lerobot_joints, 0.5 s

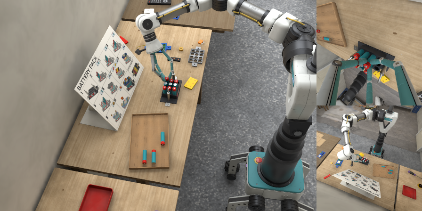R joints 104 35 -108 68 135 -89 136, 616 -183 873, -38 42 -83, -38 -88 -28, 13, tips 0 -14 199, 8 4 197, -13 9 199. Torso joints 279. Base. Camera 380 973 2176, 15 -60 -79, -98 -17 -6
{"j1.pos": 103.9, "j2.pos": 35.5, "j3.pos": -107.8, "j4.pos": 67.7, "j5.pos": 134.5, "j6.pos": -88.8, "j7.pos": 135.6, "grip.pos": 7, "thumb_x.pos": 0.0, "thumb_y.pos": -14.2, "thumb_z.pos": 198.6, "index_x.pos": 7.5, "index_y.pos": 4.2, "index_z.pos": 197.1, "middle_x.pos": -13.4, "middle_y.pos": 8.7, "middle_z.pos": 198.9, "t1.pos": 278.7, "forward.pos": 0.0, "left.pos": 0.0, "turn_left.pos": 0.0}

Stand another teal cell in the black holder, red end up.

{"j1.pos": 102.8, "j2.pos": 35.2, "j3.pos": -107.7, "j4.pos": 67.3, "j5.pos": 134.0, "j6.pos": -88.1, "j7.pos": 135.1, "grip.pos": 0, "thumb_x.pos": 0.0, "thumb_y.pos": -8.6, "thumb_z.pos": 196.8, "index_x.pos": 5.2, "index_y.pos": 3.4, "index_z.pos": 196.2, "middle_x.pos": -6.0, "middle_y.pos": 1.5, "middle_z.pos": 195.7, "t1.pos": 278.7, "forward.pos": -0.2, "left.pos": 0.1, "turn_left.pos": 0.0}
